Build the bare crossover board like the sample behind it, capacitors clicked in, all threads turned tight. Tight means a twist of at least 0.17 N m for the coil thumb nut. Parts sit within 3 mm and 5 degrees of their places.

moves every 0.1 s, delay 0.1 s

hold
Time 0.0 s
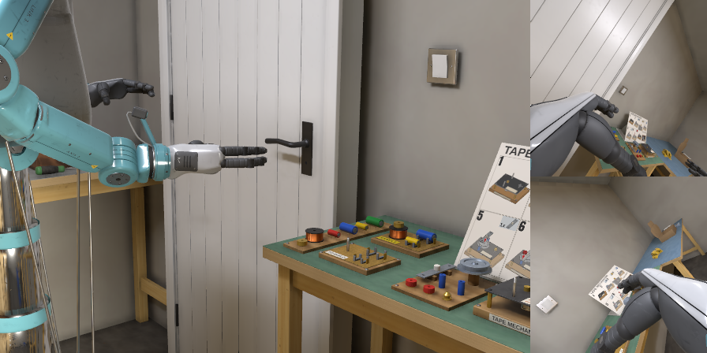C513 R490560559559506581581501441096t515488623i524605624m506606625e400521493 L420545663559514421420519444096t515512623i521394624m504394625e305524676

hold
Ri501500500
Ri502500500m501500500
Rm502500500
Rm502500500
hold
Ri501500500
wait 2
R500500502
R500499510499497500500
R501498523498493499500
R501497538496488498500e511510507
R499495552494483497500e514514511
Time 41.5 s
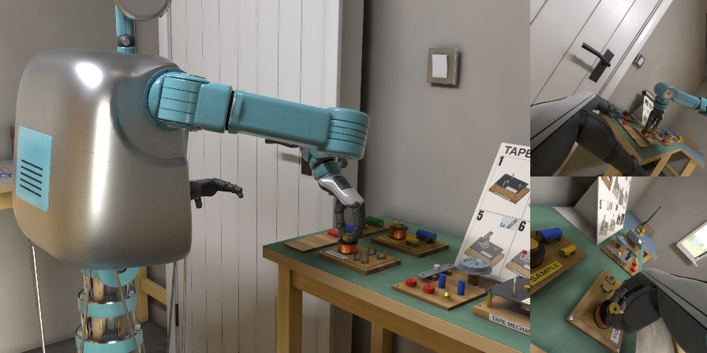C513 R551619619501600500556499417016t515531624i524562625m506562625e541553571 L473612674550514415414519453096t515512623i521394624m504394625e364584711

Rt504516495m500495498
Rt501507498i499497499m500498499e501496501
R501500499500499500500t500499500i500501500m500501500
R501500499500497500500e502492500
R500500500499493501500t501499500i500502500m500502500e502491499
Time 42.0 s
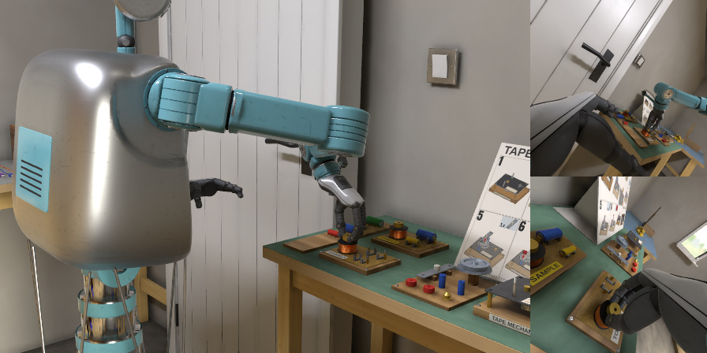C513 R551619619501600500557500418019t514529625i524563625m506563625e541551571 L473612674550514415414519453096t515512623i521394624m504394625e364584711

R500500500499475501500t501499500i500503500m500502500
R501500500499454501500t501496500i500505500m500505500e503486473
R500500499499443500500t501495500i500505500m500505500
R499500500500440500500
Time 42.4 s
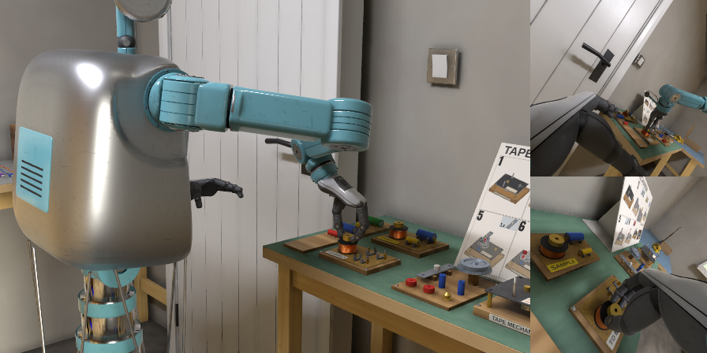C513 R552619619500600500588499452027t515525625i524567625m506567625e542546562 L474612674550514415414519453096t515512623i521394624m504394625e364584711

R499500500500439501500t500499500
R500500500500439501500
R500500500500440500500t500501500m501500500e487488450
R500500500500440500500
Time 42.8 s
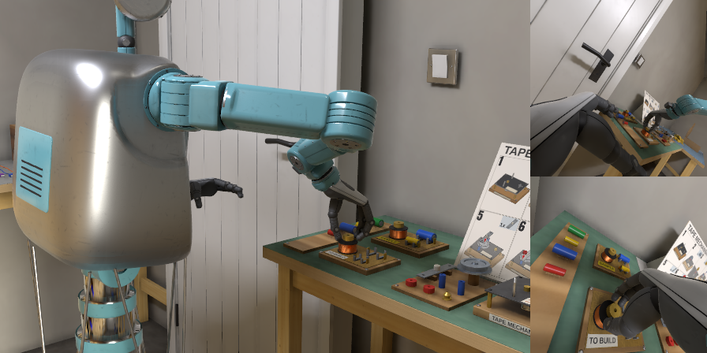C513 R551619619500600499592500538031t515523625i524569625m506570625e539542540 L473612674550514415414519453096t515512623i521394624m504394625e364584711

R500499500500449500500
R501499500501460501500
R501500500500466501500
R500500500500469500500e502483505
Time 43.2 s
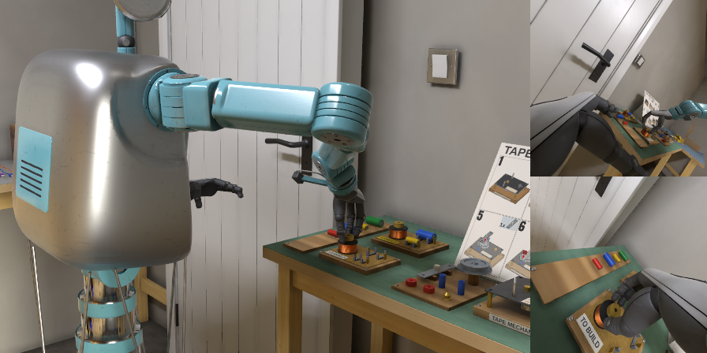C513 R551619619500600499546501589030t515524625i524569625m507570625e536538533 L473612674550514415414519453096t515512623i521394624m504394625e364584711

R500500500500472500500e504483510
R502499500500475500500e503494508
R501500501500476500500e501508502
R500500500500476500500
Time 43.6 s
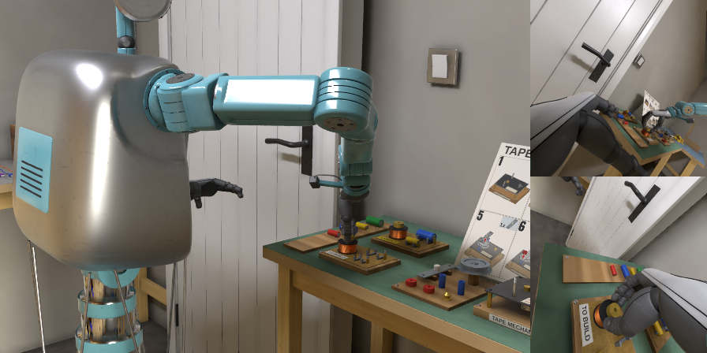C513 R552619619501600499504501600030t515524625i524569625m507570625e537535535 L474612674550514415414519453096t515512623i521394624m504394625e364584711

R499501499500474500500e501519502
R499500500500466500500e503523508
R499500500500457501500
R499500500500450501500
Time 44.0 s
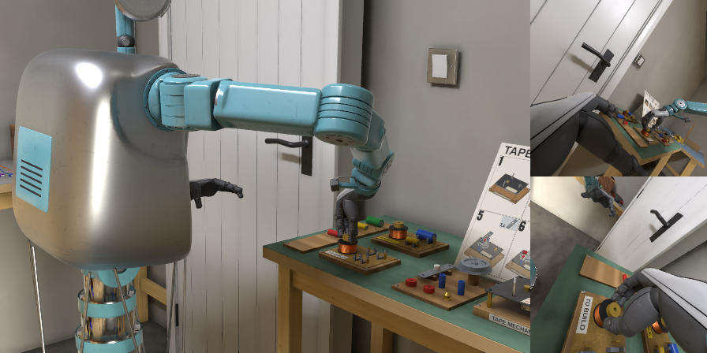C513 R551619619501600499465501594030t515524625i524569625m507570625e538543539 L474612674550514415414519453096t515512623i521394624m504394625e364584711

R499500501500444500500
R500500500500440500500e510507553
R500500500499439500500
R500500500499439499500
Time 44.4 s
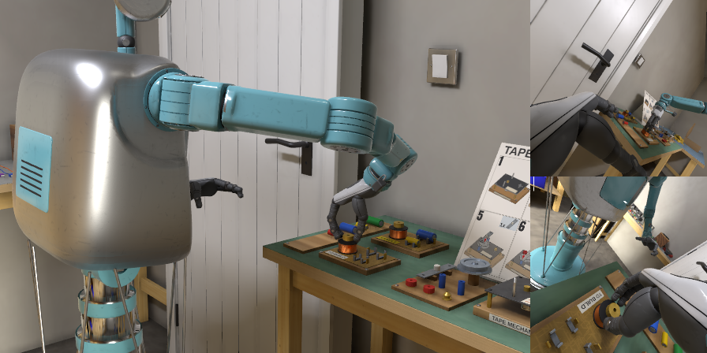C513 R551619619500600500404500528030t515524625i524569625m507570625e542547559 L474612674550514415414519453096t515512623i521394624m504394625e364584711

R500501499499439499500e500500552
R501500499499439499500
R502499499499438499500
R502500499499449499500e497493524
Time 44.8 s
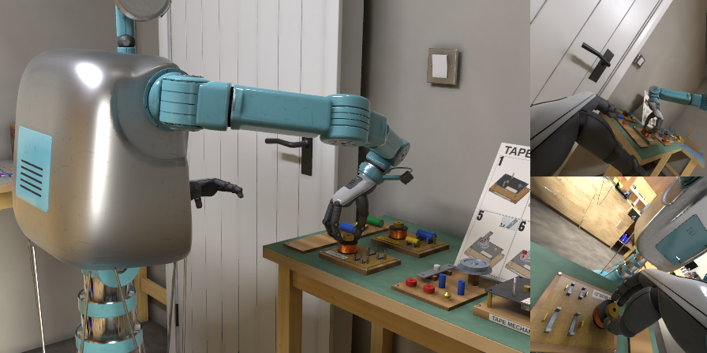C513 R551619619499600501412500452030t515524625i524569625m507570625e541547577 L474612674550514415414519453096t515512623i521394624m504394625e364584711

R501500500499473499500
R501500499499492499500
hold
hold
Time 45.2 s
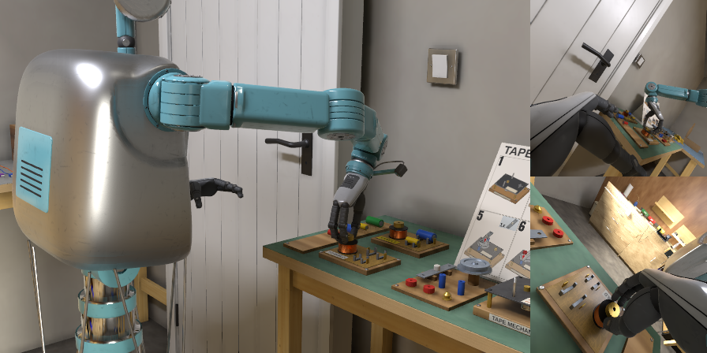C513 R551619619500600500434500425030t515524625i524569625m507570625e541545580 L474612674550514415414519453096t515512623i521394624m504394625e364584711

Rt500503500i500498500m500498500
Rt500506500i500495500m500495500
hold
Rt500501500i500495500m500495500
R500500500i500495500m500495500
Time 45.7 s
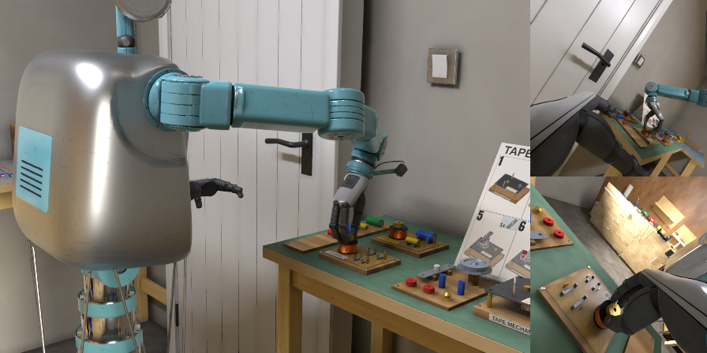C513 R551619619500600500434500425022t515528625i524565625m507565625e541545580 L474612674550514415414519453096t515512623i521394624m504394625e364584711

Ri500495500m500495500
Rt500502499i499500500m499500500
Rt501509498i499498499m499498499
Rt501515496i499495498m499495497
Rt501519494i499492497m500492496
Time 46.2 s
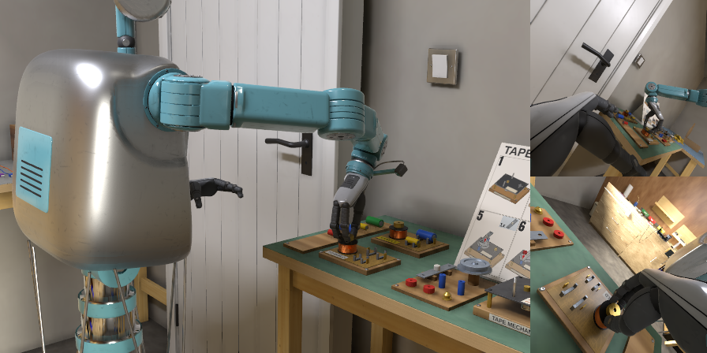C513 R551619619500600500434500425018t515529624i524562625m506562625e541545580 L474612674550514415414519453096t515512623i521394624m504394625e364584711

R499500500500501500500t501517495
R499499500500509500500
R500499500500519500500t501515496m500493498
R500499500500536500500t501514496i498494498m500494498
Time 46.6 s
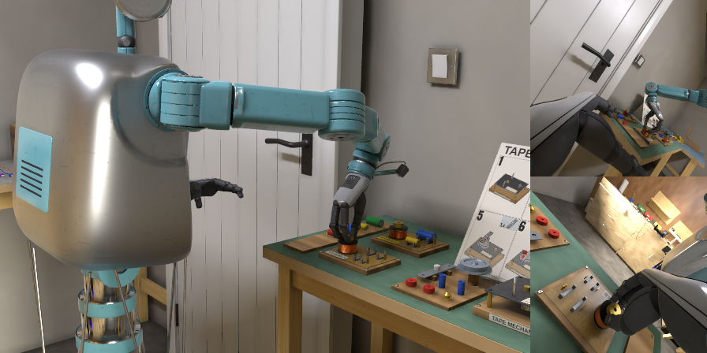C513 R551619619500600500424500435017t515529624i524561625m506562625e541546579 L474612674550514415414519453096t515512623i521394624m504394625e364584711

R499499500500550499500t501512497i499495499m500495498e503503473
R499500500501558499500
R500500501501559500500t502513497m499494498e502499454
R500500501501559500500i498494498
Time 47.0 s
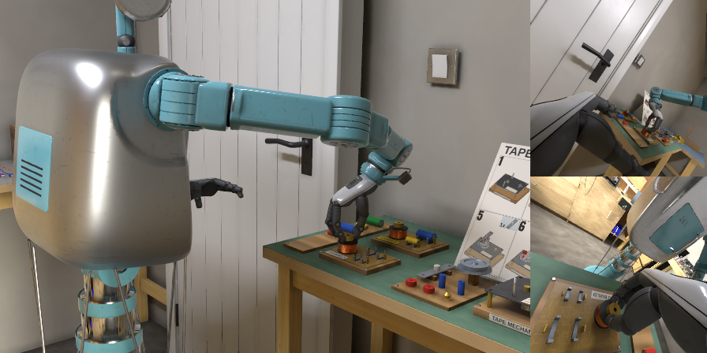C513 R551619619501600500400501508018t514529624i524561625m507562625e542547565 L473612674550514415414519453096t515512623i521394624m504394625e364584711

R500500501500559500500t503514496m499493497e495495446
R500500500501560500500t503515496i498493498
R501500501501559500500e489490450
R501499501501551500500t503517495i499492497m500493497
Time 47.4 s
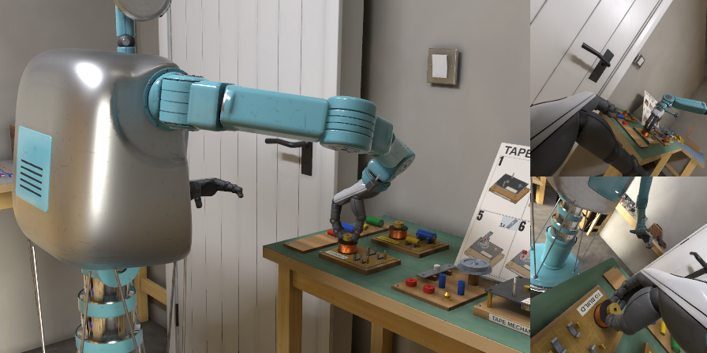C513 R551619619501600499442501581017t515530624i524562625m506562625e539544543 L473612674550514415414519453096t515512623i521394624m504394625e364584711

R501499501501542500500e491488473
R501500501501537500500
R501500500501534500500
R500500500501531500500
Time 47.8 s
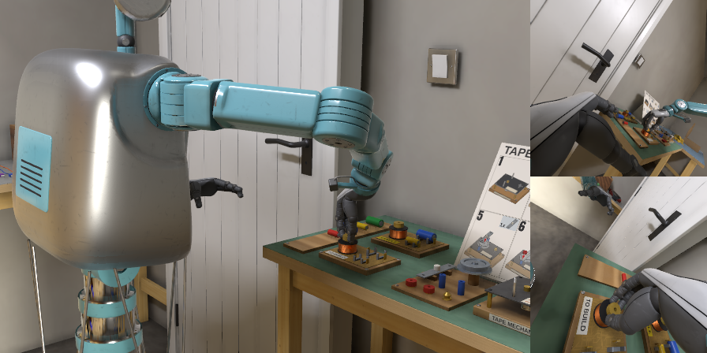C513 R551619619501600499500501600017t515530624i524561625m506562625e536540534 L473612674550514415414519453096t515512623i521394624m504394625e364584711

R500499501500529500500
R500499501500529500500
R500500500500531500500
R501500500500535500500
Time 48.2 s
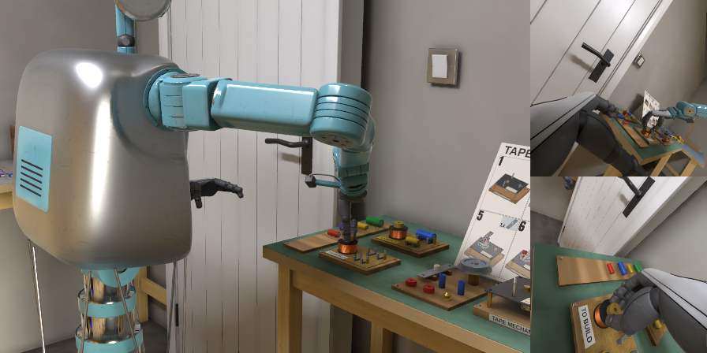C513 R551619619500600499536501593017t514530624i524561625m506562625e535540531 L474612674550514415414519453096t515512623i521394624m504394625e364584711

R501499500501538500500
R501499500501542499500
R502500501500550499500
R502499501500557499500e514513541
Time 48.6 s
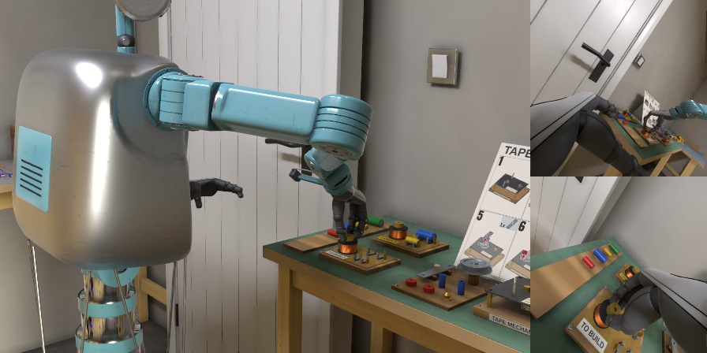C513 R551619619500600499584500555017t514530624i524561625m506562625e537546537 L473612674550514415414519453096t515512623i521394624m504394625e364584711

R502499500501560499500
R502499500500560499500e511512552
R501499500500560500500
R501499500500561500500
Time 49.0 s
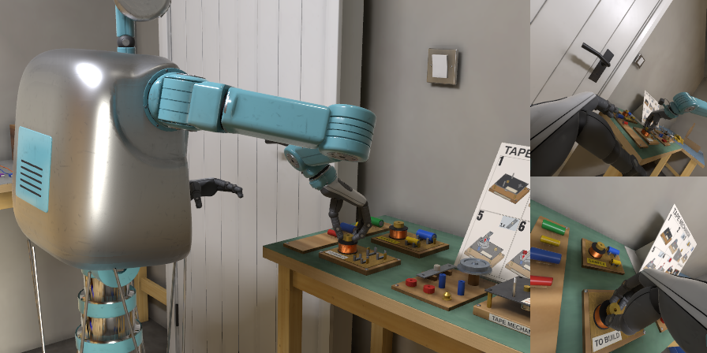C513 R551619619500600500596500472017t514530624i524561625m506562625e541552557 L473612674550514415414519453096t515512623i521394624m504394625e364584711

R501500499500561500500e500508545
R500500499499551500500e500495538
R500499500499529500500
hold
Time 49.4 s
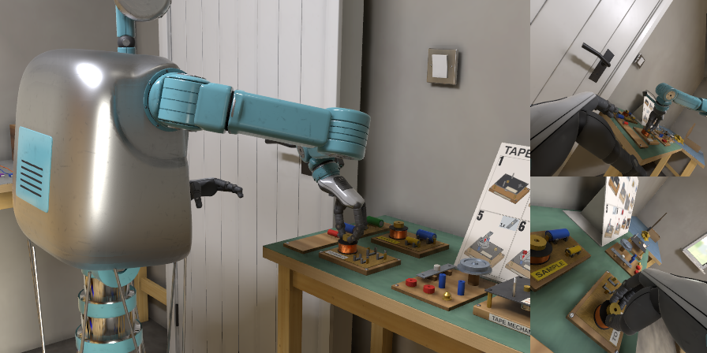C513 R551619619501600500556500417017t514530624i524561625m506562625e541553571 L474612674550514415414519453096t515512623i521394624m504394625e364584711

hold
hold
R500499499500499500500t503514496i498493498m500494498
R500499499500498500500t501506499i499497499m500497499
R501499500500496500500t500499500i500501500m500501500
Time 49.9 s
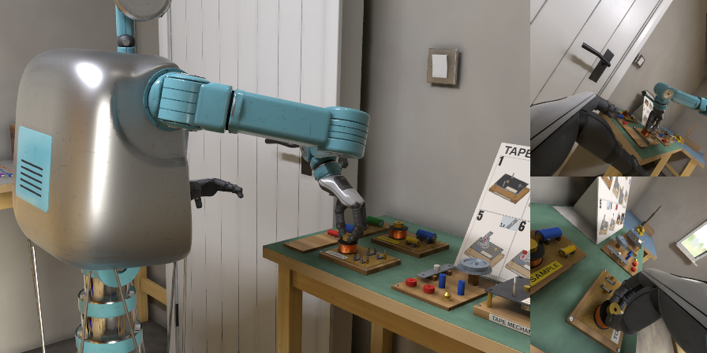C513 R551619619501600500557500418017t514529624i524561625m506562625e541553571 L474612674550514415414519453096t515512623i521394624m504394625e364584711

R501500500499490500500t500499500e502494497
R501500500500471500500t500499500i500502500m500502500
R500500500500451500500t500499500i500502500m500502500
R500500499500442500500t500497500i500505500m500505500e501484460
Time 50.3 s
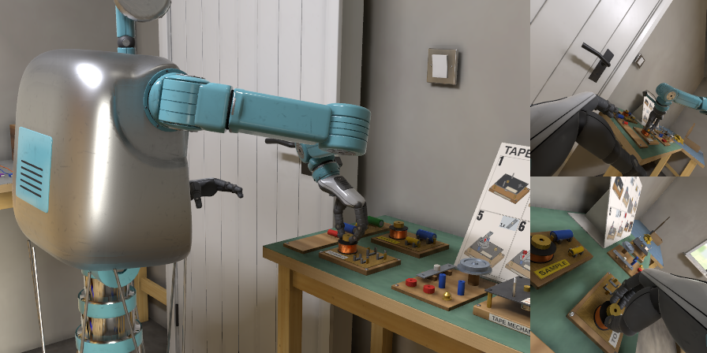C513 R552619619501600500578499438022t514527625i524563625m506564625e542549564 L474612674550514415414519453096t515512623i521394624m504394625e364584711

R500500500499439500500t500497499i500505500
R499500501499439501500t501497499
R499500501500439501500t501499500m500502500e489488447
R499500500500439501500t501500500i500501500
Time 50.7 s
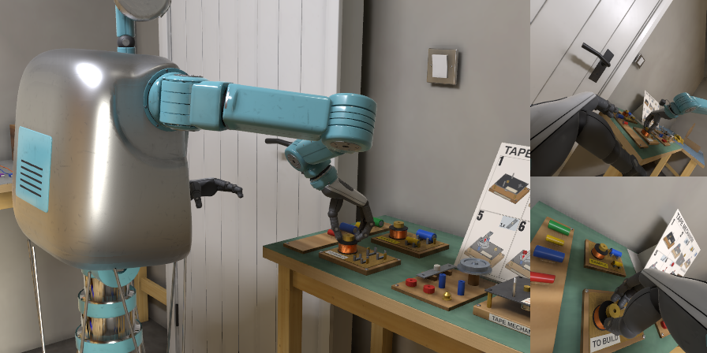C513 R552619619500600499598500520030t515523624i524568625m506568625e540543544 L474612674550514415414519453096t515512623i521394624m504394625e364584711

R499500500500440500500t500501500e487486460
R500500500501450500500t500501500
R500499501501461501500e496485490
R500499500500467501500
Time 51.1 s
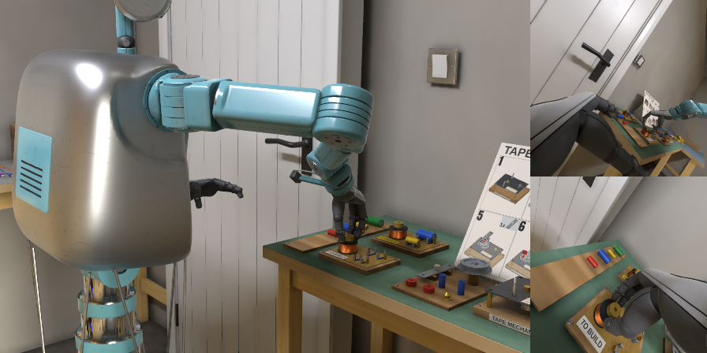C513 R551619619500600499549501587030t515524624i524569625m506569625e536538533 L474612674550514415414519453096t515512623i521394624m504394625e364584712

R500500500500469501500
R501500500500473500500
R502499501501476499500e502495506
R501500500500477500500e501509501
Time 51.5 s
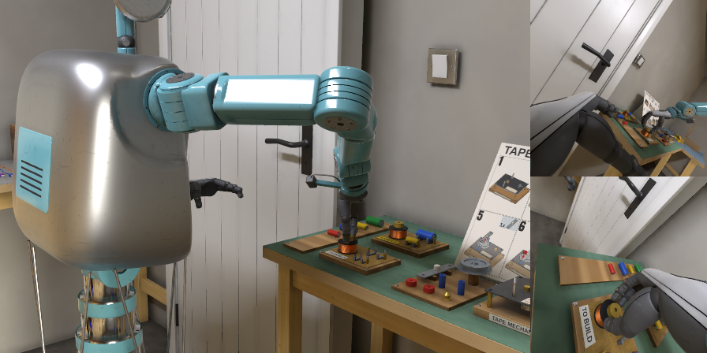C513 R552619619501600499515501599030t515524624i524569625m506569625e537532536 L474612674550514415414519453096t515512623i521394624m504394625e364584711

R499501499500477501500
R499500500500477501500e500520499
R500499501500469500500e502525506
R499500499499458500500
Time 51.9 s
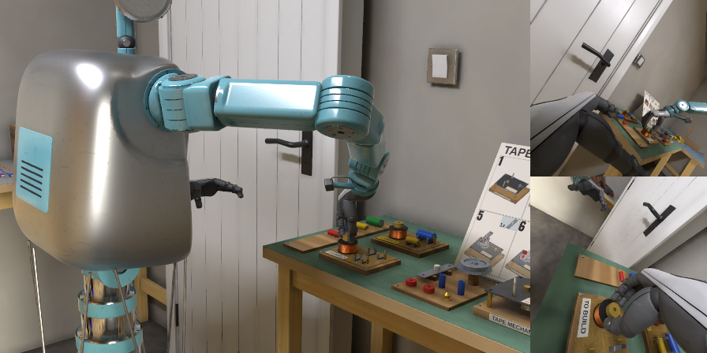C513 R552619619500600499481501598030t515524624i524569625m506569625e537540537 L474612674550514415414519453096t515512623i521394624m504394625e364584711

R499501500500450500500
R500500501500445500500
R499500500500441500500
R499500500500439500500e507505555
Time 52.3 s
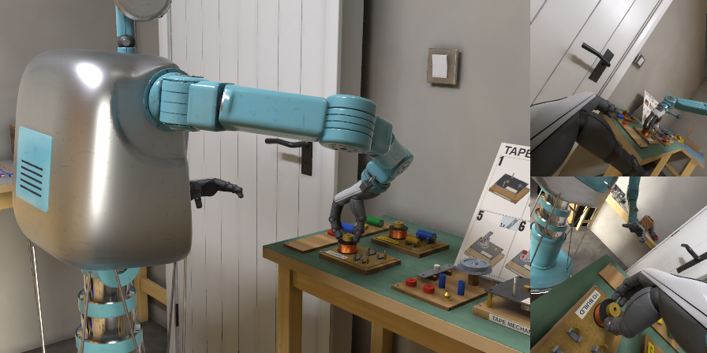C513 R551619619501600500420501560030t515524624i524569625m506569625e541547553 L474612674550514415414519453096t515512623i521394624m504394625e364584711

R500500500499438500500
R501499500499438499500e500497554
R501500499499439499500
R501500499499439499500e496492538
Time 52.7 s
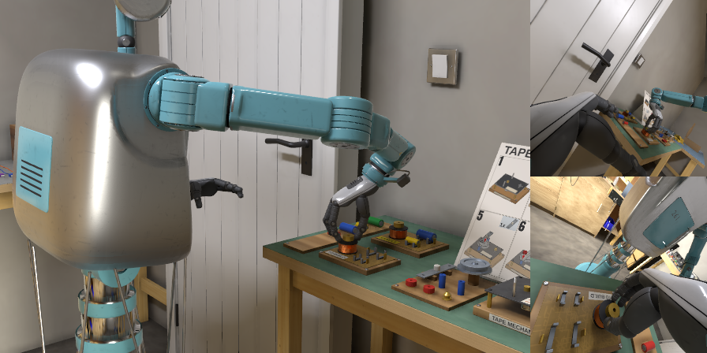C513 R551619619499600501407500464030t515524624i524569625m506569625e541547574 L474612674550514415414519453096t515512623i521394624m504394625e364584711

R502500499499448499500
R502499500499470498500
hold
hold
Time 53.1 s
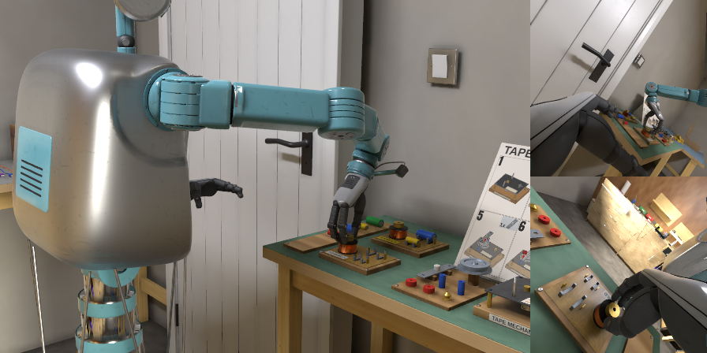C513 R551619619500600500434500425030t515524624i524569625m506569625e541545581 L473612674550514415414519453096t515512623i521394624m504394625e364584711

hold
Rt500501500m501499500
Rt500504500i500496500m501495500
Rt500504500
Rt500504500i500496500m500495500
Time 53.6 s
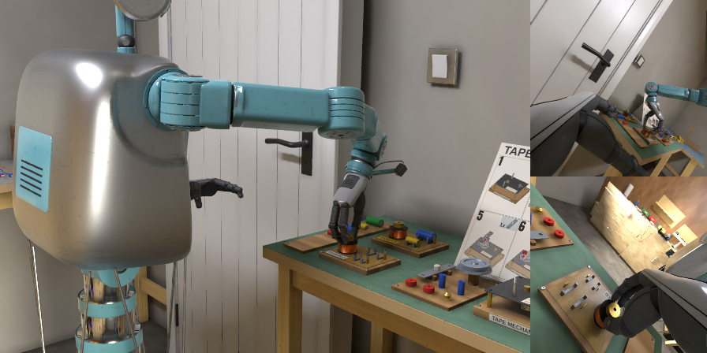C513 R551619619501600500434501425025t515526624i524567625m507567625e541545581 L474612674550514415414519453096t515512623i521394624m504394625e364584711

Rt500504500i500496500m500495500
Rt500499500i500496500m500495500
Ri499496500m499500500
Rt500505499i499499500m499498499
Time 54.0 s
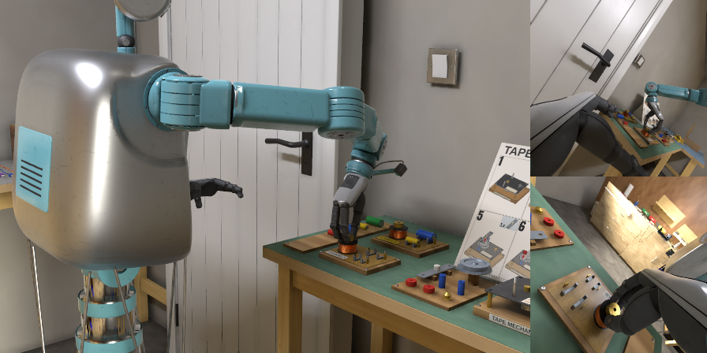C513 R551619619501600500434501425020t515527624i524562625m506563626e541545580 L473612674550514415414519453096t515512623i521394624m504394625e364584711

Rt501512497i499497498m499495497
Rt501513497i499496498m500494497
Ri499495498m500494498
R500500499500508500500
R500500499500518500500
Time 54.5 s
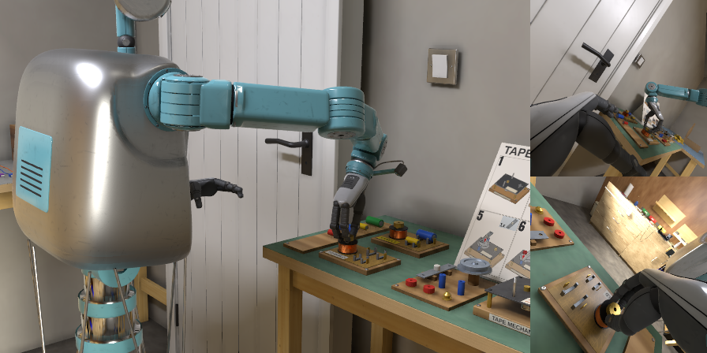C513 R551619619501600500433501426018t515529624i524562625m506562625e541545580 L473612674550514415414519453096t515512623i521394624m504394625e364584711

R499500500500534500500
R499500500500549500500t501512497i499495499m500494498e503502475
R500500500501558500500t501511497
R500500500501559500500t501513497e503499455
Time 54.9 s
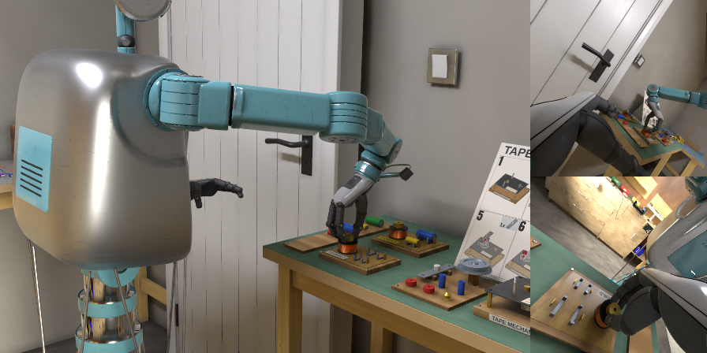C513 R551619619501600500404501473018t515529624i524562625m506562625e542546570 L474612674550514415414519453096t515512623i521394624m504394625e364584711

R500500500501559500500t501515496i499494498m500493497
R500500500501560500500t502516495i499493498m500492497e496495445
R500500500501560500500
R500500500501559500500
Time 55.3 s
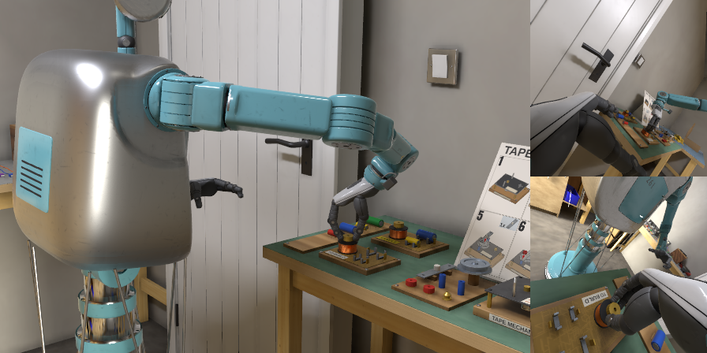C513 R551619619501600499418502557017t515530624i524562625m507562625e541544548 L474612674550514415414519453096t515512623i521394624m504394625e364584711

R500500500501552500500e489490460
R500500500501543500500
R500500500501537500500e494485483
R500500500501533500500
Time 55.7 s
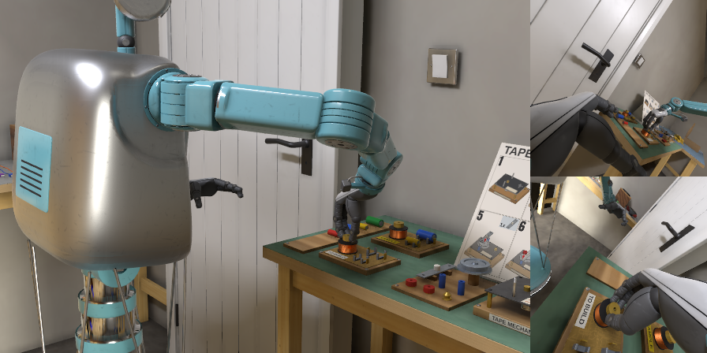C513 R551619619501600499475501597017t515530624i524562625m507562625e537540536 L473612674550514415414519453096t515512623i521394624m504394625e364584711

R500500501500529500500
R500500501500527500500e499489498
R499500500500526500500t500513496i499494498m499493497
R499500500501526500500t500510498i499495499m499494498
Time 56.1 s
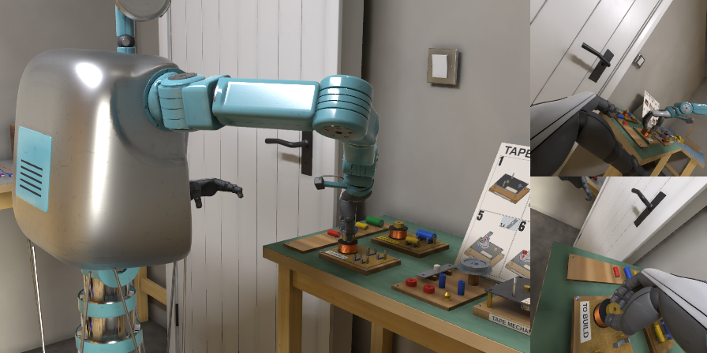C513 R551619619501600499517501599017t515530624i524562625m507562625e536536534 L474612674550514415414519453096t515512623i521394624m504394625e364584711

R500500500500530500500t501512496m499493497
R501500500500535500500t502514496i499494498
R501500500500539500500t502516495m500491496
R501500500500545500500i499493498e508509519
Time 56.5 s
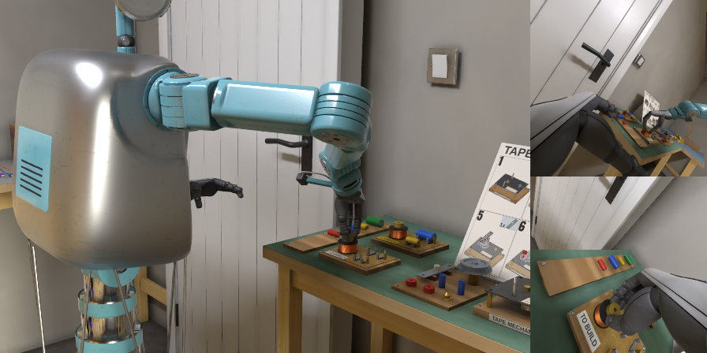C513 R551619619500600499559501581017t514530624i524562625m506562625e536541533 L474612674550514415414519453096t515512623i521394624m504394625e364584711

R501500500501553499500
R501500500501559499500
R501500500500561499500e513511552
R501500500499561500500
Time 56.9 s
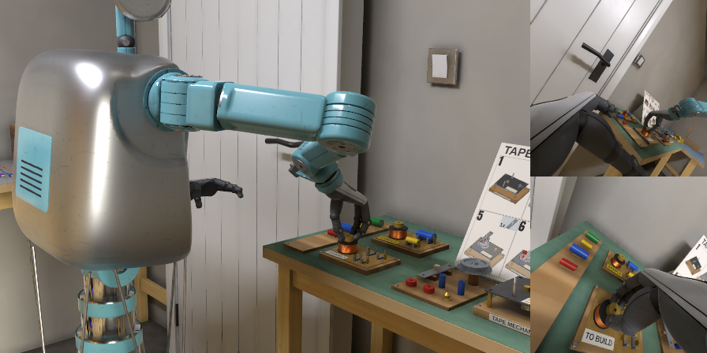C513 R551619619500600501599500517017t514530624i524562625m506562625e541545550 L473612674550514415414519453096t515512623i521394624m504394625e364584711

R501500500499560500500
R501500499500560500500e500515545
R500500499500560500500
R500500500499543500500e498506528
